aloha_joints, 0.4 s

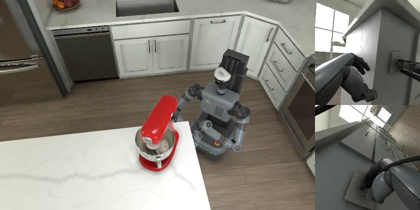R joints 18 28 -24 123 -19 -54 146, 631 -136 701, 77 64 6, 64 -75 -16, 23, tips 12 28 123, 25 65 125, 6 69 125, -13 57 121. L joints 28 20 -48 127 -31 -79 100, 544 -17 656, 69 -49 -54, -72 -52 -46, 55, tips 17 -11 124, 27 -83 124, 6 -83 124, -16 -83 121. Torso joints 181. Base. Camera 1444 402 2255, -52 -39 -76, -59 81 -2
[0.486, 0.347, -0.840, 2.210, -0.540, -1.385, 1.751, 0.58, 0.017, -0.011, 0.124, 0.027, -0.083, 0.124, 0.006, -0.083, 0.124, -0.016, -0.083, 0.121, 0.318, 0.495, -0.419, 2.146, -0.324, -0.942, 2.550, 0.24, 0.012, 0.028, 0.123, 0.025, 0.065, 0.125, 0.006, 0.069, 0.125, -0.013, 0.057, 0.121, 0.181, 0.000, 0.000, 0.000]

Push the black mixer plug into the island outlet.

[0.483, 0.350, -0.834, 2.207, -0.534, -1.379, 1.753, 0.58, 0.017, -0.011, 0.124, 0.027, -0.083, 0.124, 0.006, -0.083, 0.124, -0.016, -0.084, 0.121, 0.357, 0.468, -0.439, 2.090, -0.344, -0.933, 2.557, 0.08, 0.023, 0.077, 0.097, 0.022, 0.034, 0.111, 0.006, 0.050, 0.118, -0.014, 0.058, 0.121, 0.181, 0.000, 0.000, 0.001]
